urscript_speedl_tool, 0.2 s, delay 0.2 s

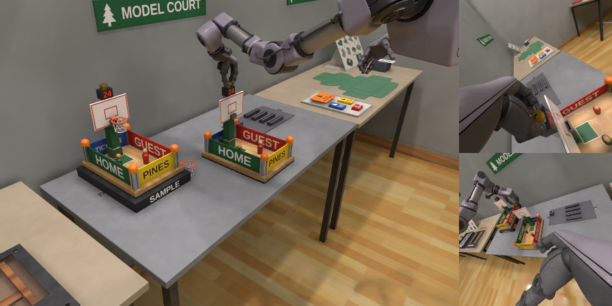R 557 344 1328, -28 48 -83, -75 43 51, 96, tips 15 -12 123, 26 105 124, 5 106 125, -16 106 122, -40 102 103. L 1 438 1359, 0 100 1, -58 1 -82, 22, tips 15 -26 124, 22 -63 125, 5 -64 125, -12 -43 56, -28 -40 50. Base. Camera 753, 0 49 87, 100 -1 0

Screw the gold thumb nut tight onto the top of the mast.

speedl(in_tool([0.000, 0.000, 0.000, 0.00, 0.00, 0.00]), a=5) # right
rq_move(0) # right
set_thumb([0.000, 0.000, 0.000]) # right
set_index([0.000, 0.000, 0.000]) # right
set_middle([0.000, 0.000, 0.000]) # right
set_ring([0.000, 0.000, 0.000]) # right
set_little([0.000, 0.000, 0.000]) # right
speedl(in_tool([0.001, 0.003, 0.002, 0.00, 0.00, -1.21]), a=5) # left
rq_move(178) # left
set_thumb([0.003, 0.021, 0.000]) # left
set_index([0.001, -0.029, 0.001]) # left
set_middle([0.000, -0.028, 0.002]) # left
set_ring([0.000, 0.000, 0.000]) # left
set_little([0.000, 0.000, 0.000]) # left
set_base([0.000, 0.000, 0.00])
